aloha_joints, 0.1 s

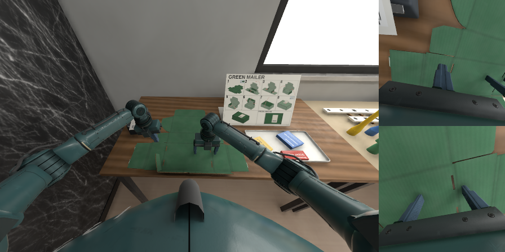R joints 44 16 -56 83 44 -97 51, 472 -81 15, 0 0 -100, -2 -100 0, 90. L joints 51 33 -56 83 64 -85 37, 519 170 55, 5 -19 -98, -4 -98 19, 0. Torso joints 413. Base. Head 0 45. Camera 109 0 564, 71 0 -71, 0 -100 0
[0.886, 0.579, -0.984, 1.447, 1.112, -1.483, 0.638, 0.00, 0.763, 0.283, -0.976, 1.442, 0.762, -1.697, 0.884, 0.82, 0.413, 0.000, 0.000, 0.000, 0.000, 0.787]

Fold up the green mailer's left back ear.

[0.948, 0.543, -1.067, 1.321, 0.995, -1.453, 0.605, 0.00, 0.748, 0.283, -0.985, 1.418, 0.762, -1.667, 0.860, 0.82, 0.414, 0.000, 0.000, 0.000, 0.001, 0.786]
